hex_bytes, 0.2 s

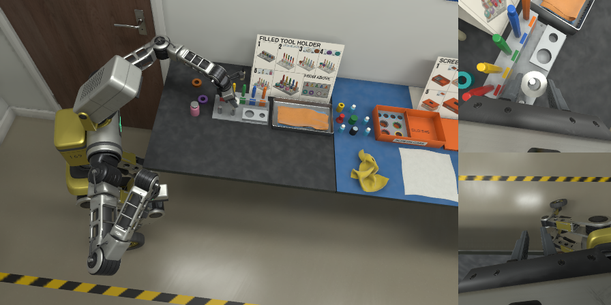R -203 1205 458, 0 100 0, -99 0 -13, 25. L 103 1275 1011, 42 91 6, 15 0 -99, 48. Base. Camera 1387, 5 87 49, 100 -6 0

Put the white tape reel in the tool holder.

800800800800800800C6D7A18138C6800800800A88800800800
